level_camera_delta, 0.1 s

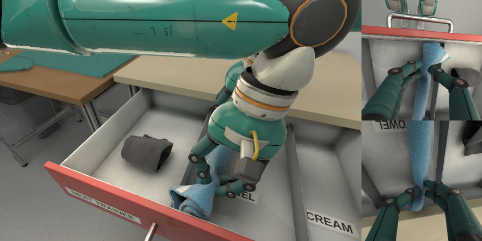R 121 260 318, -5 97 23, -93 -13 35, 5, tips 0 -9 145, 12 13 147, -12 12 146. L 62 260 154, -16 99 -6, -93 -13 35, 6, tips 0 21 146, 12 -2 146, -12 -3 146. Base. Head 20 40. Camera 1039, 0 64 77, 100 0 0

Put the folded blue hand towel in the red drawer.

R528528498503500507495t500511495i500489496m500492497 L525527492503500507494t500488496i500509496m500509496 B500500500
